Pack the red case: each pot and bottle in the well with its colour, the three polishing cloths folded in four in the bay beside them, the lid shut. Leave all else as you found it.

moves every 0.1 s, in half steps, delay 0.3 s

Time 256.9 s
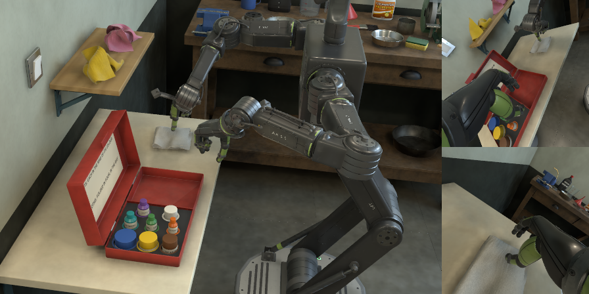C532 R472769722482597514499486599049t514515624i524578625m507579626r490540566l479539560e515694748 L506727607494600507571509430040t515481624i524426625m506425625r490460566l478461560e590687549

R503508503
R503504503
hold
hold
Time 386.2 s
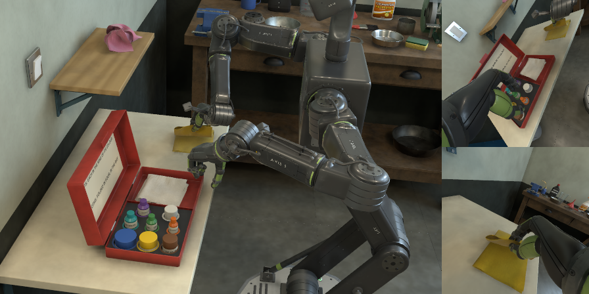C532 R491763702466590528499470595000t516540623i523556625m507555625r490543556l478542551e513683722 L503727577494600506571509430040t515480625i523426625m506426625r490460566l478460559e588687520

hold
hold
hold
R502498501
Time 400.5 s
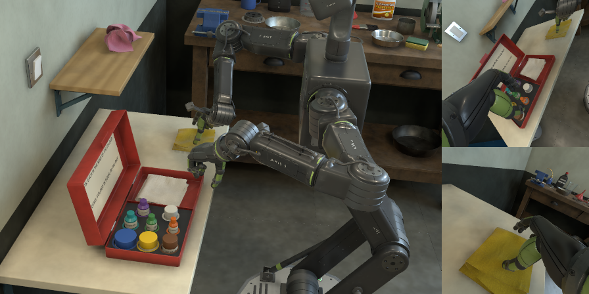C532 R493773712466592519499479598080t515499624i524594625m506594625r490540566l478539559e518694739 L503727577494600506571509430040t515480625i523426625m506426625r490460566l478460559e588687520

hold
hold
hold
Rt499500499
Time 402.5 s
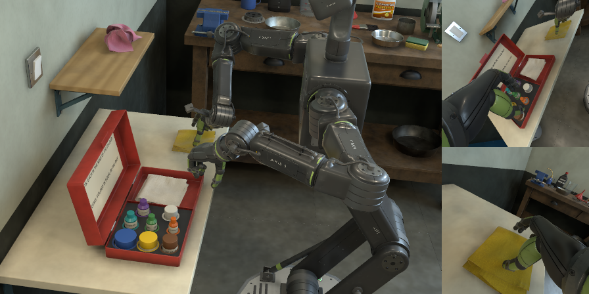C532 R492773709466592519499479598080t515500624i524594625m506594625r490540566l478539559e517695736 L503727577494600507571509430040t515480625i523426625m506426625r490460566l478460559e588687520

R501500490e494496484
R500500492e493486481
R501498496e494486484
R502498499t501499501e495488486
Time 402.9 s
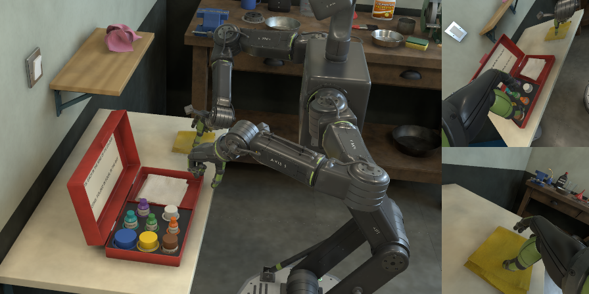C532 R492773706466592519499479598080t515500624i524594625m506594625r490540566l478539559e516695734 L503727577494600506571509430040t515480625i523426625m506426625r490460566l478460559e588687520

R502498499
hold
hold
hold
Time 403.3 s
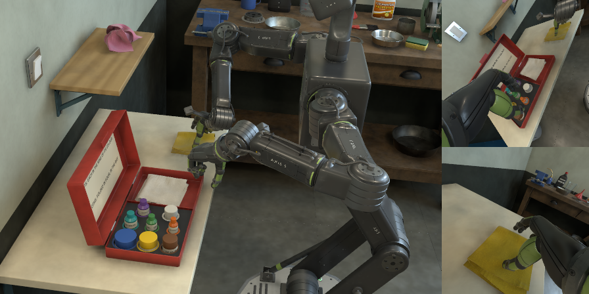C532 R492773705466592519499480598080t515500624i524594625m506594625r490540566l478539559e515693731 L503727577494600507571509430040t515480625i523426625m506426625r490460566l478460559e588687520

Rt500500499
hold
R504498501
hold
R504496499
R505496497
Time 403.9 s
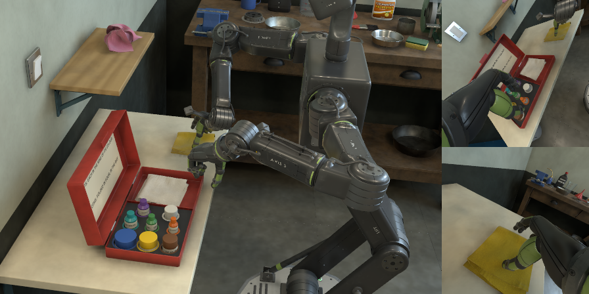C532 R492773705466592519499480598080t515499624i524594625m506594625r490540566l478539559e515692731 L503727577494600507571509430040t515480625i523426625m506426625r490460566l478460559e588687520

R503496495
R504498493
R502498492
R502498492
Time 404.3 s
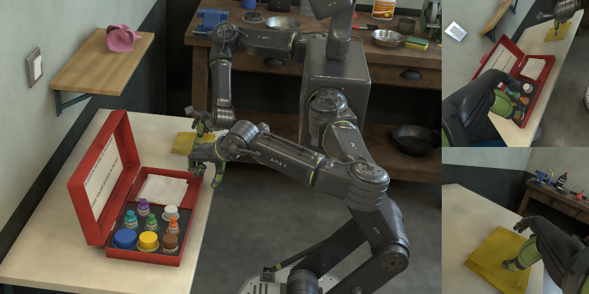C532 R493772704466592519499479598080t515499624i524594625m506594625r490540566l478539559e515692731 L503727577494600506571509430040t515480625i523426625m506426625r490460566l478460559e588687520

R503498490
R503498490
R502498492
R502498494
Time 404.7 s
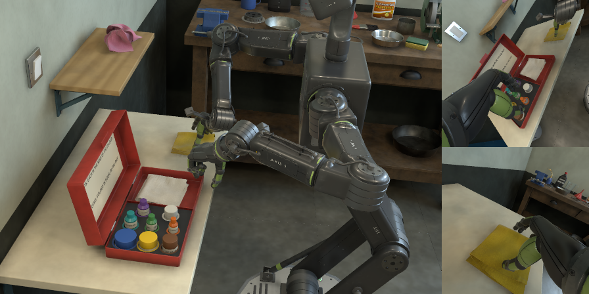C532 R493772702466592519499479598080t515499624i524594625m506594625r490540566l478539559e514693729 L503727577494600506571509430040t515480625i523426625m506426625r490460566l478460559e588687520

R501500496
hold
R502498501
hold
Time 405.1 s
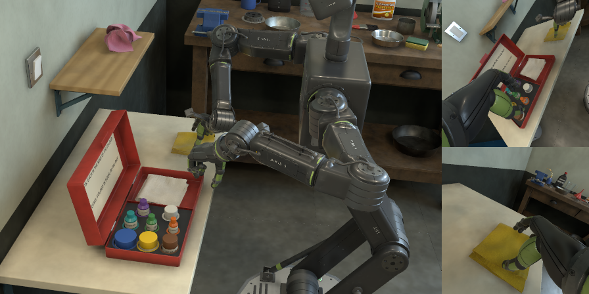C532 R493772700466592519499479598080t515499624i524594625m506594625r490540566l478539559e514693727 L503727577494600506571509430040t515480625i523426625m506426625r490460566l478460559e588687520

hold
R501498502
R503498505
R503498511
R505498514
R506496516
R506496516
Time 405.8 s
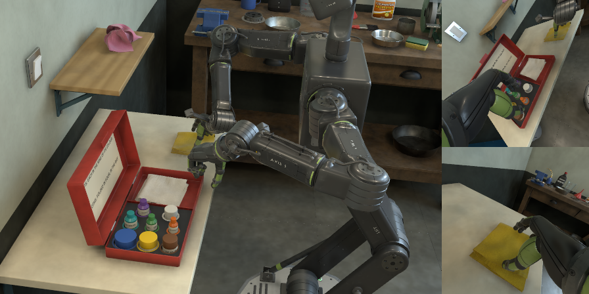C532 R493772700466592519499479598080t515499624i524594625m506594625r490540566l478539559e514693727 L503727577494600507571509430040t515480625i523426625m506426625r490460566l478460559e588687520

R505498518
R506498516
R505500514
R504500509
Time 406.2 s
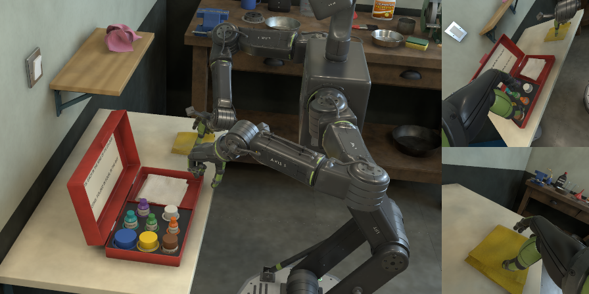C532 R493772703466592519499480598080t515499624i524594625m506594625r490540566l478539559e515692730 L503727577494600507571509430040t515480625i523426625m506426625r490460566l478460559e588687520

R502500507
R501500502
R502502499
R501500496
